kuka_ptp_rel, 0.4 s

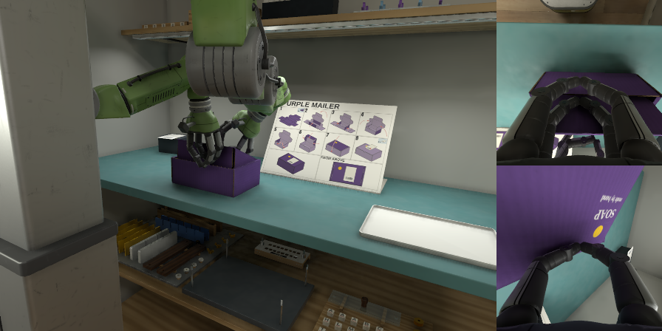R joints -15 10 60 21 69 -95 -48, 576 104 112, 3 67 -74, 2 74 67, 0, tips 18 -4 146, 18 8 146, -18 65 147, -18 -65 147. L joints -23 -40 76 75 42 -127 -25, 417 73 99, 17 -1 -99, 3 100 0, 0, tips 19 7 146, 18 -6 146, -18 -5 146, -18 7 146. Torso joints 789. Base. Camera -310 -454 320, 85 46 -25, 48 -88 3

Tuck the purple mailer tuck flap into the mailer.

R: PTP_REL {A1 -0.74, A2 -5.88, A3 2.40, A4 4.81, A5 -2.93, A6 3.82, A7 -3.16}
R: GRIP(17.0)
R: SET_thumb({thumb_x 1.6, thumb_y -16.2, thumb_z 0.5})
L: PTP_REL {A1 -1.18, A2 -4.99, A3 4.58, A4 1.82, A5 2.76, A6 -4.14, A7 3.76}
